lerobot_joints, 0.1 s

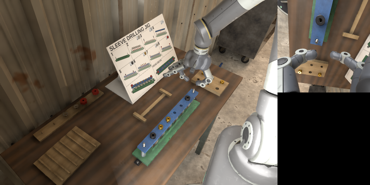R joints 73 28 22 118 -28 43 -49, 339 -373 116, 0 1 -100, 100 -2 0, 31, tips 0 -28 158, 30 124 157, 0 26 160, -30 124 157. Torso joints 814. Base. Camera 217 410 816, 32 -62 -72, -88 -47 2
{"j1.pos": 72.6, "j2.pos": 28.0, "j3.pos": 22.3, "j4.pos": 118.2, "j5.pos": -27.9, "j6.pos": 43.2, "j7.pos": -49.0, "grip.pos": 20, "thumb_x.pos": 0.0, "thumb_y.pos": -28.5, "thumb_z.pos": 158.2, "index_x.pos": 30.3, "index_y.pos": 124.5, "index_z.pos": 157.3, "middle_x.pos": 0.0, "middle_y.pos": 25.9, "middle_z.pos": 160.2, "ring_x.pos": -30.3, "ring_y.pos": 124.3, "ring_z.pos": 156.9, "t1.pos": 814.2, "forward.pos": 0.0, "left.pos": 0.0, "turn_left.pos": 0.0}

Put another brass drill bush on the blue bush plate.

{"j1.pos": 74.2, "j2.pos": 32.8, "j3.pos": 20.6, "j4.pos": 111.1, "j5.pos": -29.3, "j6.pos": 45.4, "j7.pos": -53.4, "grip.pos": 21, "thumb_x.pos": 0.0, "thumb_y.pos": -29.1, "thumb_z.pos": 158.3, "index_x.pos": 30.3, "index_y.pos": 124.6, "index_z.pos": 157.4, "middle_x.pos": 0.0, "middle_y.pos": 26.2, "middle_z.pos": 160.6, "ring_x.pos": -30.3, "ring_y.pos": 123.7, "ring_z.pos": 157.4, "t1.pos": 814.2, "forward.pos": 0.0, "left.pos": 0.0, "turn_left.pos": 0.0}
